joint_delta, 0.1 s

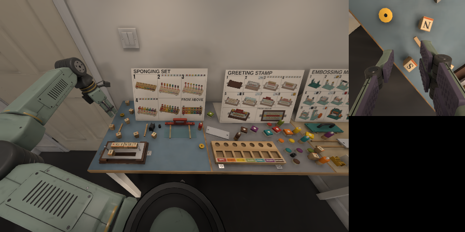R joints -81 102 86 78 69 92 38, 692 345 109, 8 -18 -98, -60 -79 10, 35. Torso joints 608. Base. Head 0 46. Camera 237 0 539, 70 0 -72, 0 -100 0

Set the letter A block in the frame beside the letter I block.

R568498512448486478370500 B500500500
